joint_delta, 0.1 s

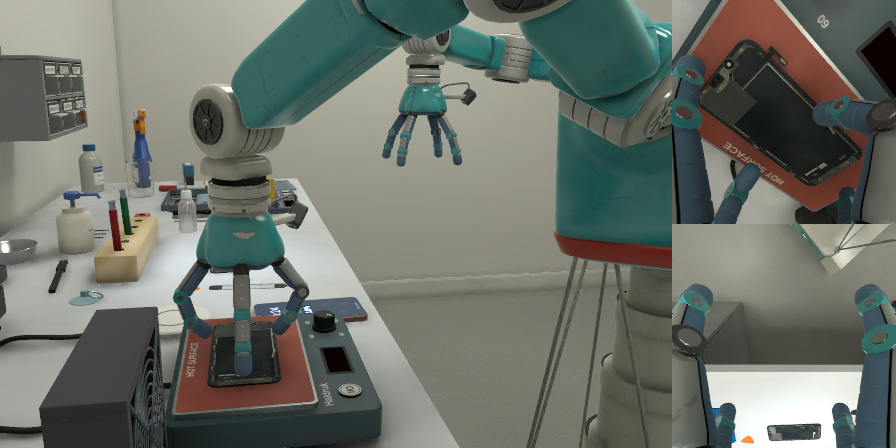R joints 97 24 -67 89 95 -97 -5, 418 9 175, 0 0 -100, 0 100 0, 126, tips 0 -73 123, 72 0 123, 0 72 123, -72 0 123. L joints 29 114 -53 107 -73 59 -131, 315 584 63, 1 1 -100, -71 -70 -1, 60, tips 0 36 117, 77 0 121, 0 -37 116, -81 0 120. Torso joints 365. Camera -94 992 319, 56 -79 -24, -81 -58 0

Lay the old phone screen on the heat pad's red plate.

R500500500501500500500500 L512528513507527524489517t500511506i509500495m500488507r495500496
